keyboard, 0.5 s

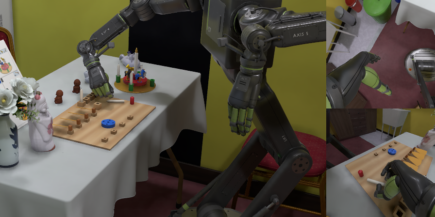R -155 860 2023, 51 86 3, 7 0 -100, 16, tips 17 24 107, 17 67 108, 7 43 75, -10 41 66, -21 39 60. L 262 606 1357, 38 83 42, 54 -57 62, 96, tips 15 12 123, 21 -106 124, 4 -106 125, -13 -107 122, -28 -104 102. Base. Camera 1635, 2 41 91, 100 -6 0

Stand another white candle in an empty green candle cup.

R> f7 x4 thumb -1 2 -1 middle 0 1 -1 ring 0 -1 0 little -1 0 1
